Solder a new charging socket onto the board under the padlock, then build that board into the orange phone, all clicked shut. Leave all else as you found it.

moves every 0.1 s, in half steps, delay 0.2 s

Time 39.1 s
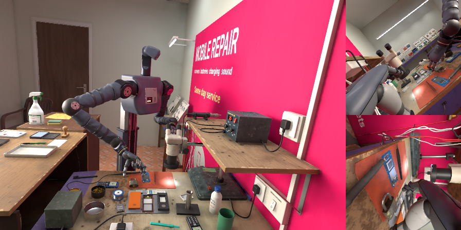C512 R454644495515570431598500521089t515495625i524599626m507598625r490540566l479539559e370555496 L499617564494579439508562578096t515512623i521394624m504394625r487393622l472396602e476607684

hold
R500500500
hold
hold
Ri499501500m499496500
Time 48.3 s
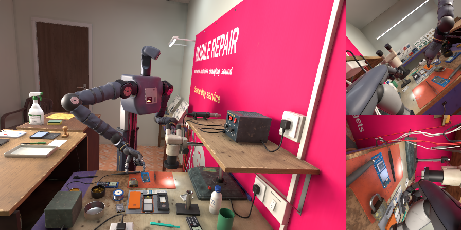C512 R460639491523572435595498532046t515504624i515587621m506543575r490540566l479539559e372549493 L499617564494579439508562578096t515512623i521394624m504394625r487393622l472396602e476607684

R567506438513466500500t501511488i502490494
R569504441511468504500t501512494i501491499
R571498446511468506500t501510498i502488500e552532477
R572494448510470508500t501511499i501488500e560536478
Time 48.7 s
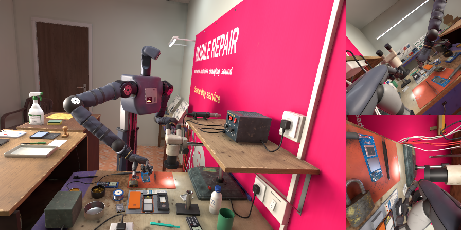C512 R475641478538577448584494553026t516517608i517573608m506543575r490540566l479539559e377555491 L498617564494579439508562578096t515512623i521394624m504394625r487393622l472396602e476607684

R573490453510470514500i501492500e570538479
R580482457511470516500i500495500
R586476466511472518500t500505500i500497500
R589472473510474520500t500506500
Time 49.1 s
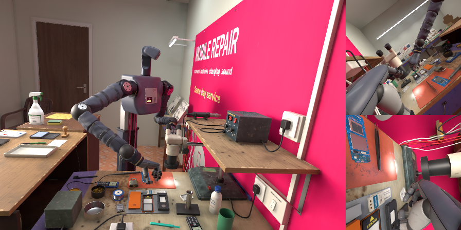C512 R491639467542583464570496571007t517529606i518561608m506543574r490540566l479539559e393563487 L499617564494579439508562578096t515512623i521394624m504394625r487393622l472396602e476607684

R591470486511476525500t500499499i501495498m500500499
R593468500511478525500t500498500i500499500m500501500
R592470514511480525500t500502500
R587478525511482525500t500503500m500500501
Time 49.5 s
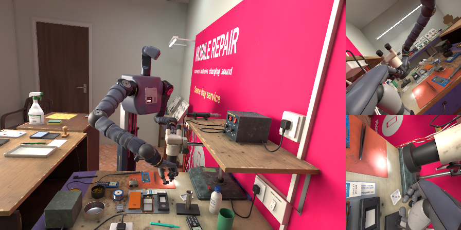C512 R511634463534592479556499583002t517533606i519557608m506543574r490540566l479539559e420566483 L499617564494579439508562578096t515512623i521394624m504394625r487393622l472396602e476607684

R569488527510486520500t500504500
R547494522508492515500t501503498i501495497m500500499r500500499l500500499
R525496513504496508500t500501500i500500499m500500499r501500500l500499500
Rt500502499i500497499r500500499
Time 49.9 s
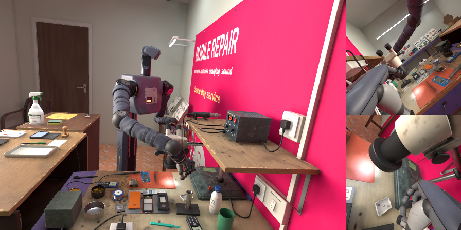C512 R527630468520597490545500589000t517535606i518558608m506543575r490540566l479539559e444564486 L499617564494579439508562578096t515512623i521394624m504394625r487393622l472396602e476607684

Rt500500501i500502501m500500501r500500501l500500501
hold
hold
hold
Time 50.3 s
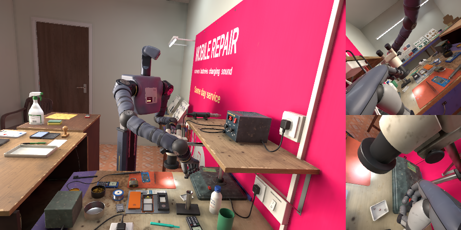C512 R529630469518598491544500590000t518537606i519556607m506543574r490540566l478539560e446564487 L498617564494579439508562578096t515512623i521394624m504394625r487393622l472396602e476607684

R499504502 L500502500
R499514502e500512500 L500512500e500514500
R500528500e501528498 L500528500e500532500
R501542498e502542501 L500542500e500542500
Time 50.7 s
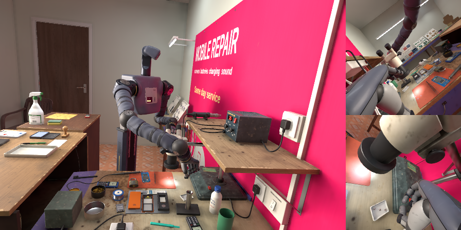C512 R529631470518598491544500590000t518537606i519557608m506544574r490540567l478539560e446565487 L499617564494579439508562578096t515512623i521394624m504394625r487393622l472396602e477608684

R501550498e503546503 L500552500e503542503
R500550500e503544503 L500550500e503540503
R499544502e502542501 L500544500e502540501
R499536502e500538500 L500536500e498540499
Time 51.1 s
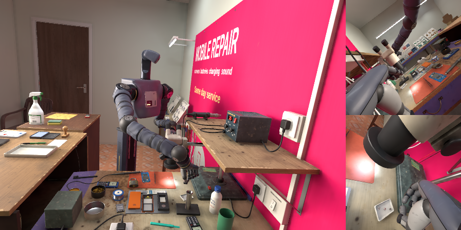C512 R529640469518598491544500590000t518537606i519557608m506544574r490540567l478539560e447574487 L499627564494579439508562578096t515512623i521394624m504394625r487393622l472396602e477617685

R500536500e500538500 L499536502e500540500
R501536498e500538500 L499538502e500540500
R502534501e499538497 L500534500e499542497
R502520501e497530497 L500520500e496536494
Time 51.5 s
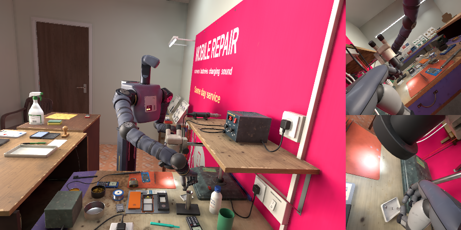C512 R529649469518598491544500590000t518537606i519557608m506544574r490540567l478539560e447583487 L499636564494579439508562578096t515512623i521394624m504394625r487393622l472396602e477625685

hold
R498500499
hold
hold
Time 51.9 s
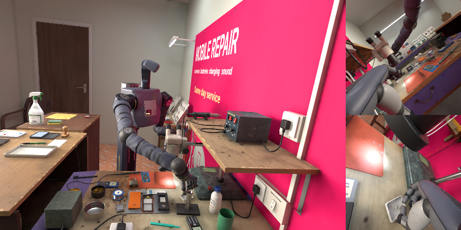C512 R529652469519598491544500590000t518537606i519557608m506544574r490540567l478539560e446587487 L499639564494579439508562578096t515512623i521394624m504394625r487393622l472396602e476630684

hold
R504514499
R508524496
R507526498
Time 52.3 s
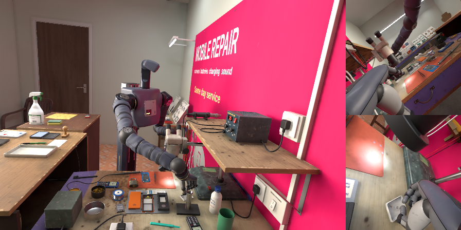C512 R529653469519598491544500590000t518537606i519557608m506544574r490540567l478539560e447587487 L499639564494579439508562578096t515512623i521394624m504394625r487393622l472396602e476630684

R504522499
R500518500
R500512500
hold
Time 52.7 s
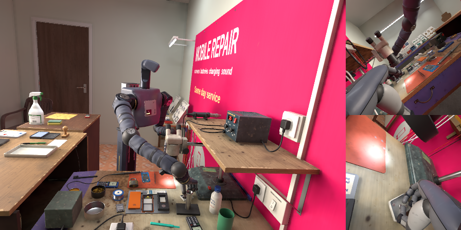C512 R530658469518598491544500590000t518537606i519557608m506544574r490540567l478539560e451589490 L499639564494579439508562578096t515512623i521394624m504394625r487393622l472396602e476630684

hold
Rt500504500i500497501
Ri500496501
Rt500504500
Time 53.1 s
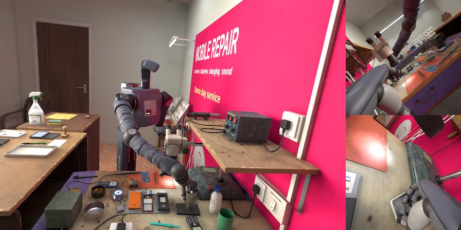C512 R530659469519598491544500590000t518537606i519557607m506544574r490540567l478539560e451589490 L499639564494579439508562578096t515512623i521394624m504394625r487393622l472396602e476630684

Rt500499500i499500500
Rt500502498i500498498m500500499r500500498l501500499
Rm500500497r500500497l501500497
hold
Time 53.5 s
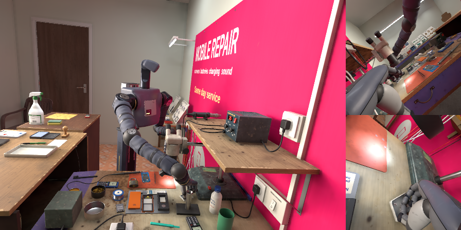C512 R530659469519598491544500590000t518539607i519555608m506543574r490540567l478539560e451589490 L499639564494579439508562578096t515512623i521394624m504394625r487393622l472396602e476630684

Rm500500497r500500497l500500497
Rm500500497
Ri500498500m500500497r500501498l500501498
hold
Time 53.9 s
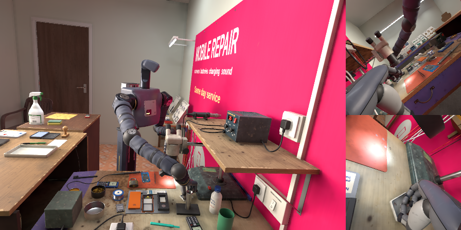C512 R530659469519598491544500590000t518539606i519555607m506544570r490540562l479539556e451589490 L499639564494579439508562578096t515512623i521394624m504394625r487393622l472396602e476630684

hold
R500498500 L500496500
R501486498e502484501 L501486498e500486500
R501470498e504466501 L501468498e500468500
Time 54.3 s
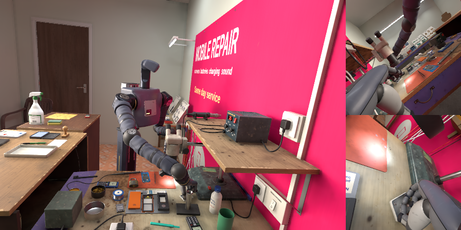C512 R530659469518598491544500590000t518539606i519555608m506544569r490541561l479540555e451589490 L499639564494579439508562578096t515512623i521394624m504394625r487393622l472396602e476630684

R500454500e500456500 L500454500e500458500
R499446502e495454496 L499446502e499458497
R500448500e497454497 L499450502e499458497
R500454500e500456500 L500456500e500458500
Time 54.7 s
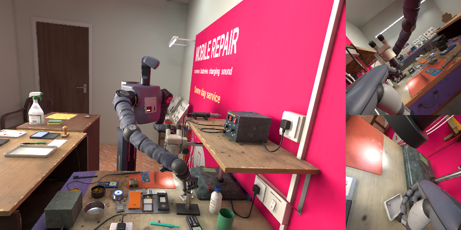C512 R530650469518598491544500590000t518539606i519555608m506544569r490541561l479540555e450581489 L499630564494579439508562578096t515512623i521394624m504394625r487393622l472396602e476622684

R500460500e502458501 L500462500e500458500
R500460500e502460501 L500460500e500458500
R500462500e503460503 L500462500e502458501
R499472502e507464504 L500472500e503458503
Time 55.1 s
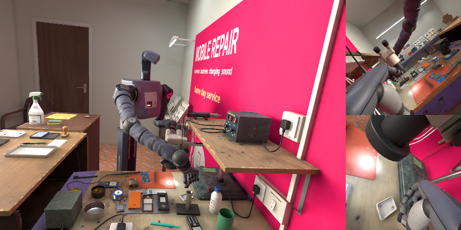C512 R530641469519598491544500590000t518539606i519555608m506544569r490541561l479540555e450571489 L499621564494579439508562578096t515512623i521394624m504394625r487393622l472396602e476613684

L500488500
Rt500502499i500497498r500500499
hold
hold
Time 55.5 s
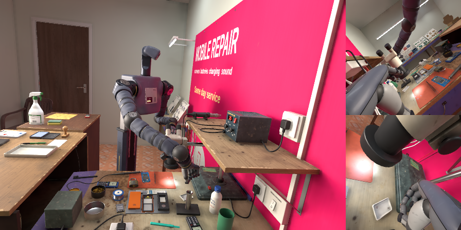C512 R530637469518598491544500590000t518539606i519555608m506544568r490541561l479540555e451567490 L499617564494579439508562578096t515512623i521394624m504394625r487393622l472396602e476607684

hold
R481496494501508498500
R462496487499516496500
R439498481501524492500
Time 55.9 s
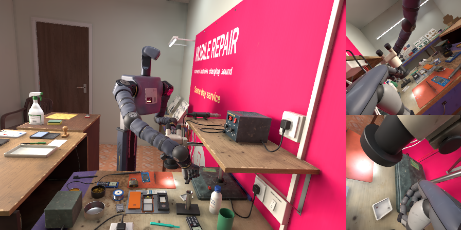C512 R529637468519598490546500589000t518539606i519554608m506544568r490541561l479540555e448567489 L499617564494579439508562578096t515512623i521394624m504394625r487393622l472396602e476607684

R428498482501530490500
R420500488501534490500
R419504496503536491500
R422508501506536489500
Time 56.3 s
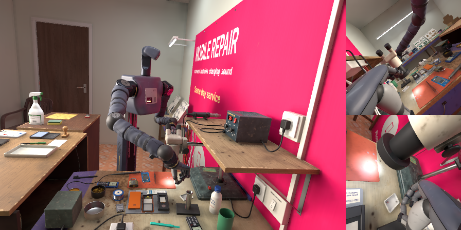C512 R514637465522596486564497577000t518539606i519554608m506544568r490541561l479540555e424568484 L499617564494579439508562578096t515512623i521394624m504394625r487393622l472396602e476607684

R424508506506534489500
R425512510507534492500
R426512513507534492500
R430514519507534492500
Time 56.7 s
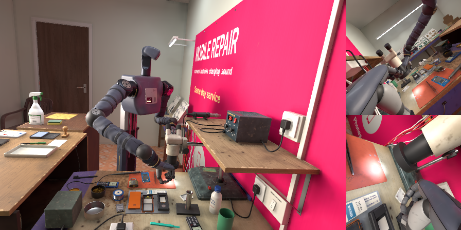C512 R498639465525595483582489557000t518539606i519554608m506544568r490541561l479540555e401564484 L499617564494579439508562578096t515512623i521394624m504394625r487393622l472396602e476607684

R433514522508534494500
R439514524508534494500
R443512525508536494500
R449512527510536495500
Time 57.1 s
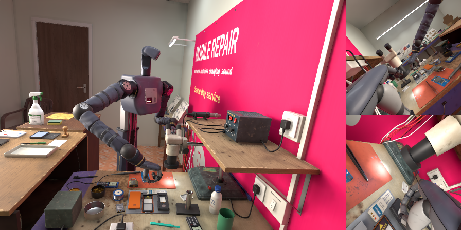C512 R483641470525595482593482533000t517539606i519554608m506544568r490541561l479540555e385558487 L499617564494579439508562578096t515512623i521394624m504394625r487393622l472396602e476607684

R454510529510534497500
R461508529507534498500
R466504526507534498500
R470504526508536501500
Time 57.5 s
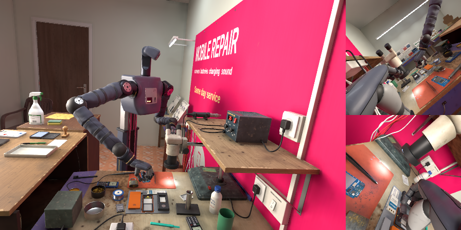C512 R473643476523596482597478506000t517539606i519554608m506544568r490541561l479540555e379550489 L499617564494579439508562578096t515512623i521394624m504394625r487393622l472396602e476607684

R474504527508536501500
R479502525506534502500
R483500524506534502500
R490498522505536504500
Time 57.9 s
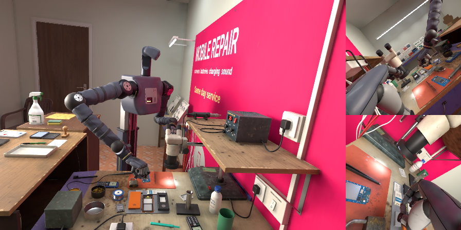C512 R467644481518597482595478479000t517539606i519554608m506544568r490541561l479540555e378547489 L499617564494579439508562578096t515512623i521394624m504394625r487393622l472396602e476607684

R495496520507536504500
R500496519505536504500
R502496518504536506500
R505496516504536506500e522522493
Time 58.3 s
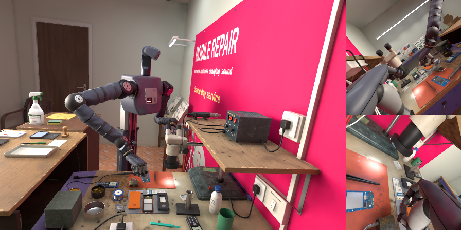C512 R465644486511598482586482453000t517539606i519554608m506544568r490541561l479540555e379550489 L499617564494579439508562578096t515512623i521394624m504394625r487393622l472396602e476607684

R506496513504534506500
R508500513502534507500
R508502513502536507500
R508504513504536508500
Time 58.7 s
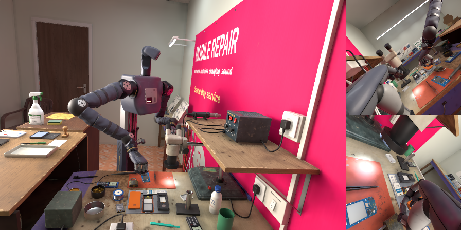C512 R466643489502599483571487431000t517539606i519554608m506544568r490541561l479540555e384556488 L499617564494579439508562578096t515512623i521394624m504394625r487393622l472396602e476607684

R509506511504536508500
R506510513503536510500
R504514512503536510500
R502518513502534507500
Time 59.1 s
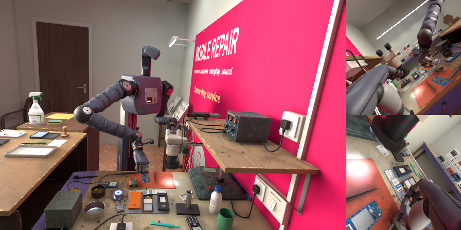C512 R467645492492599487550493414000t517539606i519554608m506544568r490541561l479540555e391565488 L499617564494579439508562578096t515512623i521394624m504394625r487393622l472396602e476607684

R499522515502534507500e542538506
R497526516503534510500
R497528514503532510500
R496524513504524508500
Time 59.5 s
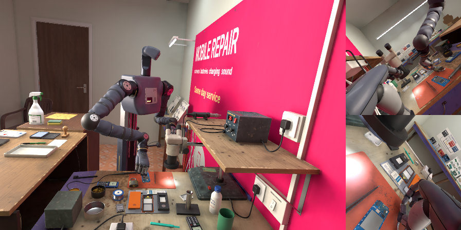C512 R466649495484598493527497404000t517539606i519554608m506544568r490541561l479540555e400574489 L499617564494579439508562578096t515512623i521394624m504394625r487393622l472396602e476607684

R495516509503516503500
R496508505501508503500
hold
R500500500500500500500
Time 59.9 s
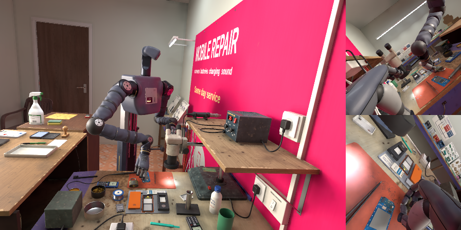C512 R465653497479598497513500401000t517539606i519554608m506544568r490541561l479540555e403578491 L499617564494579439508562578096t515512623i521394624m504394625r487393622l472396602e476607684

hold
R503502499
R516508501500502500500
R529514501
R529518501501502498500
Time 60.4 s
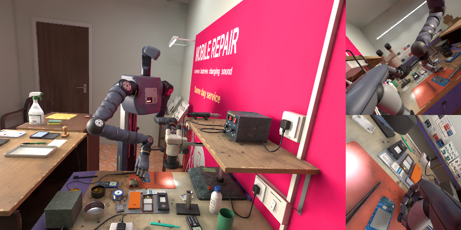C512 R467654497479598497513500401000t517539606i519554608m506544568r490541561l479540555e405579492 L499617564494579439508562578096t515512623i521394624m504394625r487393622l472396602e476607684

R521518501
R510516501
R502512501
R500508500
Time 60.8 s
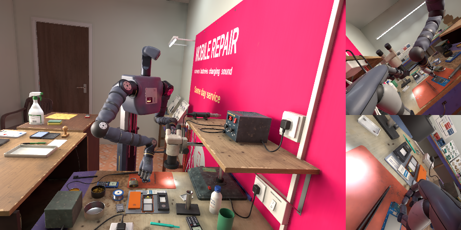C512 R471658498480598498512500401000t517539606i519554608m506544568r490541561l479540555e409582493 L499617564494579439508562578096t515512623i521394624m504394625r487393622l472396602e476607684

hold
R499500502
hold
hold
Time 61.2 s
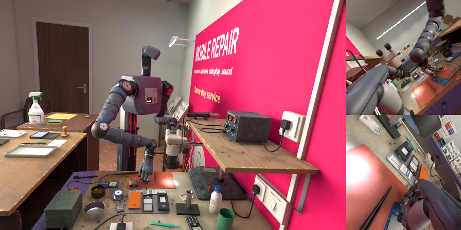C512 R471659498480598498512500401000t517539606i519554608m506544568r490541561l479540555e409583493 L499617564494579439508562578096t515512623i521394624m504394625r487393622l472396602e476607684

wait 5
R498500499
hold
hold
hold
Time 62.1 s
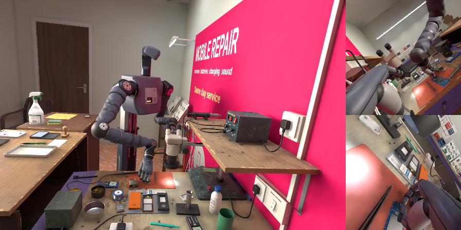C512 R471659498480598498512500401000t517539606i519554608m506544568r490541561l479540555e408583493 L499617564494579439508562578096t515512623i521394624m504394625r487393622l472396602e476607684

Rt500501500i500499499
Rt500499500i500499500
Rt500498500i500502500
hold
Rt500499500i500503500m500500501r500500501l500500501
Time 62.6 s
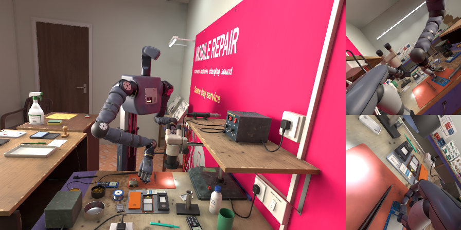C512 R471659498480598498512500401000t517538606i519554608m506544568r490541561l479540555e408583493 L499617564494579439508562578096t515512623i521394624m504394625r487393622l472396602e476607684

Rm500500502r500500502l500499502
Rr500500504l500499503
Rm500500502r500499503
R497492501m500500502r500500502l500500502
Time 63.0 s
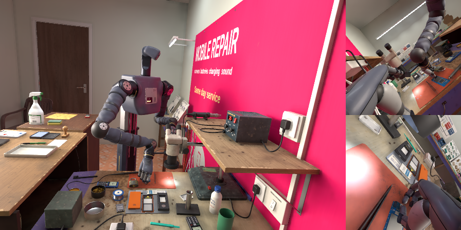C512 R471659498480598498512500401000t517537606i519557608m506543570r490541563l478539557e408583493 L499617564494579439508562578096t515512623i521394624m504394625r487393622l472396602e476607684

R492480499m500500502r500500502l500500502
R482474498m500500502
R472476497m500500502
R473484497m500500502
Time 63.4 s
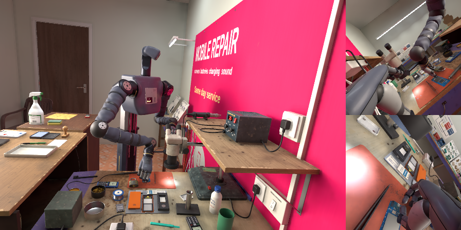C512 R469655497480598498512500401000t517537606i519557608m506543572r490540566l478539559e406581492 L499617564494579439508562578096t515512623i521394624m504394625r487393622l472396602e476607684

hold
R498498499
hold
R500500500
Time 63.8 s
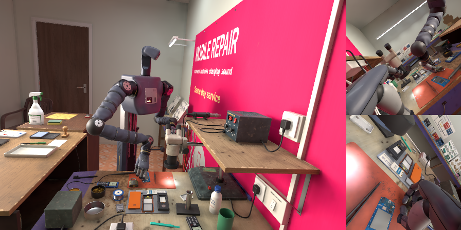C512 R466653497480598498512500401000t517537606i519557608m506543574r490540566l478539560e403579492 L499617564494579439508562578096t515512623i521394624m504394625r487393622l472396602e476607684

hold
Li501500500r500508501l500501501
Li502500500m501500500r500538496l502520507
Lm502500500r502563471l505552498
Li502500500r502554450l507563471
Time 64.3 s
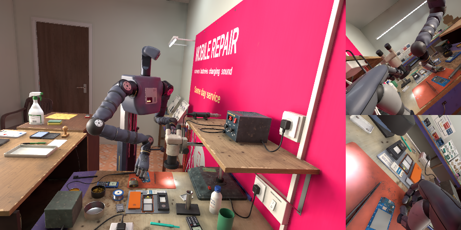C512 R466653497480598498512500401000t517537606i519557608m506543574r490540566l478539560e403579492 L499617564494579439508562578096t515512623i522395624m504394625r487406623l472400605e476607684

Lr502528451l505542452
Lr501505472
Ll500500482
Lr500499497
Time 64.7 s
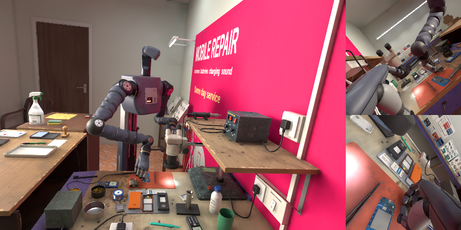C512 R466653497480598498512500401000t517537606i519557608m506543574r490540566l478539560e403579492 L499617564494579439508562578096t515512623i524395624m506394625r490460569l478462565e476607684

R501496496500496500500 L511490499502502501500t500492501i500511501m500508500r500500499l501500498
R501490490502490501500 L530476499503504503500t500488501i500515501m500512500r500500499
R500484481504480499500 L550458502504506506500t500488501i500513500m500512500
R498478474505472497500 L568440504508508507500t500488500i500511500m500512500
